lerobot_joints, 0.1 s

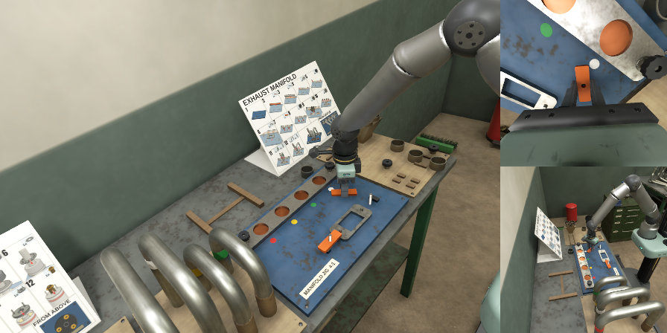R joints -8 39 -4 105 4 37 141, 550 41 14, 0 0 -100, 65 -76 0, 23. Torso joints 536. Base. Camera 133 662 675, 67 -47 -58, -66 -74 -16
{"j1.pos": -7.8, "j2.pos": 38.6, "j3.pos": -4.1, "j4.pos": 104.9, "j5.pos": 4.2, "j6.pos": 36.7, "j7.pos": 140.9, "grip.pos": 21, "t1.pos": 536.0, "forward.pos": 0.0, "left.pos": 0.0, "turn_left.pos": 0.0}

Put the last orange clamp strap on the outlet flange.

{"j1.pos": -7.9, "j2.pos": 37.4, "j3.pos": -4.3, "j4.pos": 104.8, "j5.pos": 4.2, "j6.pos": 37.9, "j7.pos": 140.9, "grip.pos": 0, "t1.pos": 536.0, "forward.pos": 0.0, "left.pos": 0.1, "turn_left.pos": 0.0}
